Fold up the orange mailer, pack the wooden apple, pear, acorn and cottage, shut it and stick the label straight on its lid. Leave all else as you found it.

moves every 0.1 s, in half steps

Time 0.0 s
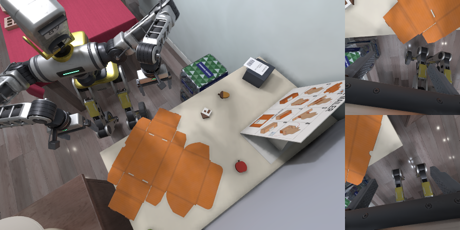C566 R396660305500600500403500474111e325615307 L475653351500600500403500474110e491610421

hold
R500496500 L500496500
R500486500e500486500 L500486500e500486500
R500474500e500472500 L500474500e500472500
R500462500e500462500 L500462500e500462500
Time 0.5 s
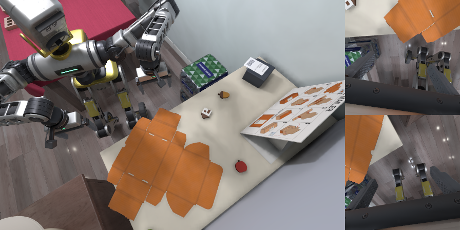C566 R396657305500600500403500474111e325612307 L475650351500600500403500474110e490607421

R500454500e502458501 L500454500e498456499
R500450500e502454501 L500450500e497454500
R500454500e500456500 L500454500e500456500
R500456500e500456500 L500456500e500456500
R500458500e500458500 L500458500e500458500
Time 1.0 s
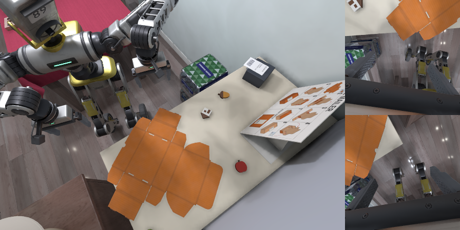C566 R396644305500600500403500474111e325600308 L475637351500600500403500474110e490595421

R500458500e500458500 L500458500e500458500
R500458500e500458500 L500458500e500458500
R500458500e500458500 L500458500e500458500
R500460500e500460500 L500460500e500460500
R500460500e500460500 L500460500e500460500
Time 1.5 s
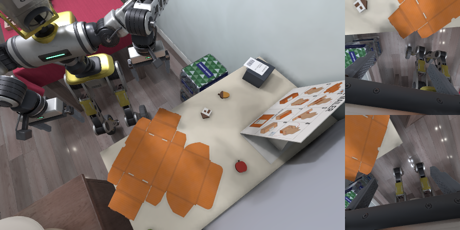C566 R396632305500600500403500474111e325589308 L475625351500600500403500474110e490584421

R500460500e500460500 L500460500e500460500
R500462500e500460500 L500462500e500460500
R500462500e500460500 L500462500e500460500
R500466500e498462499 L500466500e503464500
R500474500e500468497 L500474500e504470501
